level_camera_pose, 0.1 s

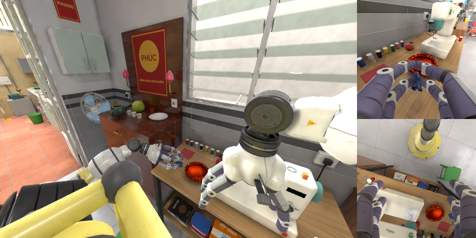R 202 429 253, 0 100 0, -97 0 26, 202, tips 30 -117 235, 29 116 235, -29 116 235, -29 -116 235. L 0 636 683, 92 39 0, 0 0 -100, 0, tips 29 7 235, 29 -11 235, -29 -10 235, -29 15 235. Camera 1500, 0 41 91, 100 0 0
R551607313500600500403500526202t500500500i500500500m500500500r500500500 L500659421592539500500500400000t500500500i500500500m500500500r500500500

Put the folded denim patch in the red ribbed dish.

L509657419590543503504499400000t500470483i500545473m500545473r500455475
